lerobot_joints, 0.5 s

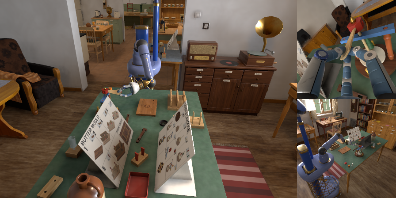R joints -11 69 9 71 -102 82 -69, 715 -67 191, 48 -87 -13, -46 -12 -88, 1, tips 0 -9 147, 6 5 145, -6 5 145. Torso joints 574. Base. Camera 1867 248 801, -87 -8 -49, -10 100 1
{"j1.pos": -11.3, "j2.pos": 69.3, "j3.pos": 9.3, "j4.pos": 70.8, "j5.pos": -101.7, "j6.pos": 81.8, "j7.pos": -69.2, "grip.pos": 1, "thumb_x.pos": 0.0, "thumb_y.pos": -9.4, "thumb_z.pos": 146.6, "index_x.pos": 5.8, "index_y.pos": 5.3, "index_z.pos": 145.2, "middle_x.pos": -5.6, "middle_y.pos": 5.4, "middle_z.pos": 145.4, "t1.pos": 573.8, "forward.pos": 0.0, "left.pos": 0.0, "turn_left.pos": 0.0}

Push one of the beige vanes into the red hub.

{"j1.pos": -11.7, "j2.pos": 70.0, "j3.pos": 8.6, "j4.pos": 70.9, "j5.pos": -102.3, "j6.pos": 82.2, "j7.pos": -68.9, "grip.pos": 0, "thumb_x.pos": 0.0, "thumb_y.pos": 4.2, "thumb_z.pos": 139.1, "index_x.pos": -7.1, "index_y.pos": -3.9, "index_z.pos": 136.2, "middle_x.pos": 7.2, "middle_y.pos": -3.9, "middle_z.pos": 136.4, "t1.pos": 573.8, "forward.pos": -0.2, "left.pos": -0.1, "turn_left.pos": 0.0}
